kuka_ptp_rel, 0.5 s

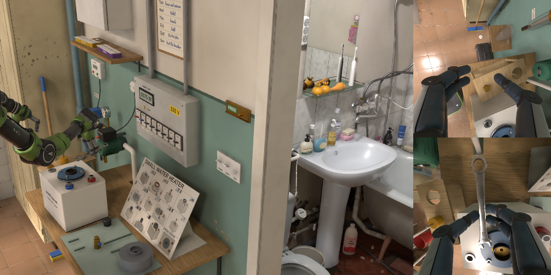R joints -24 35 63 37 -65 111, 680 115 276, 23 10 -97, -11 -99 -13, 9, tips 0 -13 144, 12 13 146, -12 13 146. L joints 33 6 111 37 -75 121, 551 440 321, 31 14 -94, 87 -44 22, 42, tips 0 30 146, 12 -28 146, -12 -29 147. Torso joints 841. Base. Camera -408 -1610 1207, 68 62 -40, 67 -74 1

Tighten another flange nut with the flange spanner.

R: PTP_REL {A1 0.03, A2 0.11, A3 -2.17, A4 0.67, A5 1.58, A6 -1.44}
R: GRIP(0.0)
L: PTP_REL {A1 -0.01, A2 0.06, A3 -0.13, A4 0.00, A5 0.04, A6 -0.02}
L: GRIP(42.0)
